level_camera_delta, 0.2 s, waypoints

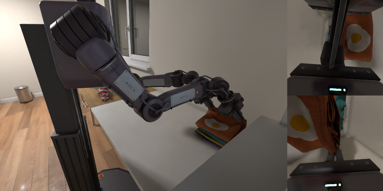R 461 350 529, 61 78 -10, 72 -50 48, 6. L 381 350 650, 61 78 -10, -72 50 -48, 8. Base. Camera 1305, 0 39 92, 100 1 0

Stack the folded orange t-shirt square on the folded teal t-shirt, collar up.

R506508504498500503499 L505508504498500503499 B500500500
